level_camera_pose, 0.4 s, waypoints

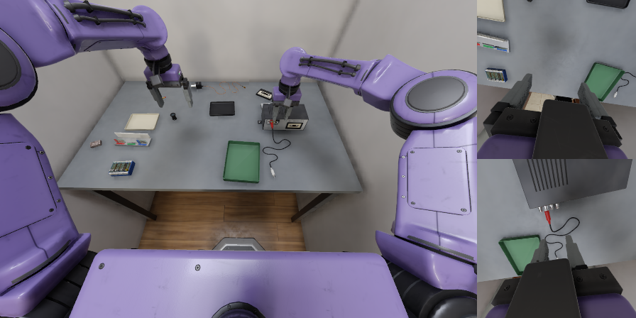R 173 461 500, 1 100 -1, 100 -1 -2, 36. L -223 369 472, 0 100 0, 100 0 -1, 94. Camera 611, 0 84 54, 100 0 0
R543615375501600499600499498036 L444592368500600500600500499094

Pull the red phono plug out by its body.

R540631383500600500600500498036
